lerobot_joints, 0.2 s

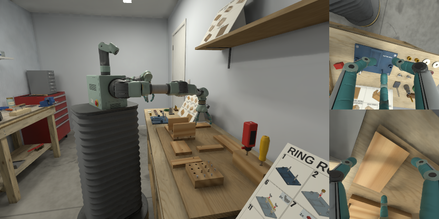R joints 90 27 -110 41 -103 92 -76, 657 -326 65, 0 -1 -100, -48 -88 1, 135, tips 0 -76 146, 65 37 146, -65 38 146. L joints 88 37 -73 104 -139 135 121, 489 186 201, 1 2 -100, -25 97 2, 41, tips 0 29 146, 24 -14 147, -25 -15 146. Torso joints 405. Base. Camera -374 -1095 462, 62 75 -22, 77 -64 -1
{"right_j1.pos": 90.0, "right_j2.pos": 26.8, "right_j3.pos": -109.8, "right_j4.pos": 41.0, "right_j5.pos": -102.5, "right_j6.pos": 91.9, "right_j7.pos": -75.9, "right_grip.pos": 95, "right_thumb_x.pos": 0.0, "right_thumb_y.pos": -75.8, "right_thumb_z.pos": 146.2, "right_index_x.pos": 64.9, "right_index_y.pos": 37.3, "right_index_z.pos": 146.4, "right_middle_x.pos": -65.3, "right_middle_y.pos": 37.7, "right_middle_z.pos": 146.4, "left_j1.pos": 87.7, "left_j2.pos": 37.4, "left_j3.pos": -73.5, "left_j4.pos": 104.4, "left_j5.pos": -139.4, "left_j6.pos": 134.6, "left_j7.pos": 120.8, "left_grip.pos": 29, "left_thumb_x.pos": 0.0, "left_thumb_y.pos": 29.0, "left_thumb_z.pos": 146.4, "left_index_x.pos": 24.5, "left_index_y.pos": -14.3, "left_index_z.pos": 146.6, "left_middle_x.pos": -24.6, "left_middle_y.pos": -14.6, "left_middle_z.pos": 146.5, "t1.pos": 405.4, "forward.pos": 0.0, "left.pos": 0.0, "turn_left.pos": 0.0}

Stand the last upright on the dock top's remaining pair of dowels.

{"right_j1.pos": 87.5, "right_j2.pos": 25.8, "right_j3.pos": -109.2, "right_j4.pos": 38.8, "right_j5.pos": -102.3, "right_j6.pos": 89.8, "right_j7.pos": -76.1, "right_grip.pos": 95, "right_thumb_x.pos": 0.0, "right_thumb_y.pos": -75.6, "right_thumb_z.pos": 146.1, "right_index_x.pos": 65.2, "right_index_y.pos": 37.2, "right_index_z.pos": 146.6, "right_middle_x.pos": -65.1, "right_middle_y.pos": 38.1, "right_middle_z.pos": 146.2, "left_j1.pos": 87.7, "left_j2.pos": 37.4, "left_j3.pos": -73.5, "left_j4.pos": 104.4, "left_j5.pos": -139.4, "left_j6.pos": 134.6, "left_j7.pos": 120.9, "left_grip.pos": 29, "left_thumb_x.pos": 0.0, "left_thumb_y.pos": 29.3, "left_thumb_z.pos": 146.2, "left_index_x.pos": 24.3, "left_index_y.pos": -13.9, "left_index_z.pos": 146.0, "left_middle_x.pos": -24.6, "left_middle_y.pos": -14.5, "left_middle_z.pos": 146.5, "t1.pos": 405.4, "forward.pos": -0.1, "left.pos": 0.0, "turn_left.pos": 0.0}
